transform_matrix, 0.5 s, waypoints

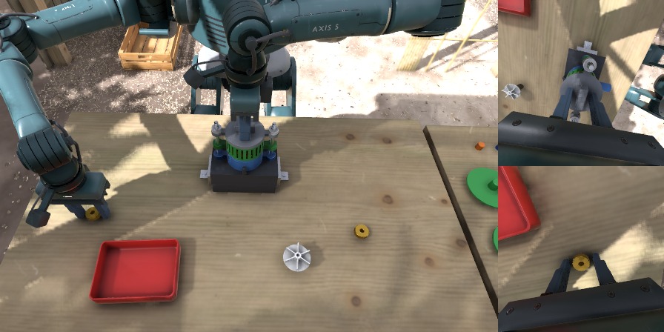R 503 -314 16, 1 0 -100, 1 -100 0, 42. L 393 6 173, -1 0 -100, -100 0 1, 32. Base. Camera 822 7 640, -58 1 -81, -1 100 2
right matrix: 1.000 0.006 0.009 0.503 0.006 -1.000 -0.005 -0.314 0.009 0.005 -1.000 0.016; gripper: 0.042
left matrix: -0.003 -1.000 -0.006 0.393 -1.000 0.003 0.003 0.006 -0.003 0.006 -1.000 0.173; gripper: 0.032
base: 0.000 0.000 0.000

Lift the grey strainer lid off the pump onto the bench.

right matrix: 1.000 0.007 0.009 0.502 0.007 -1.000 -0.004 -0.313 0.009 0.004 -1.000 0.017
left matrix: -0.001 -1.000 -0.011 0.392 -1.000 0.001 0.002 0.006 -0.002 0.011 -1.000 0.173; gripper: 0.008
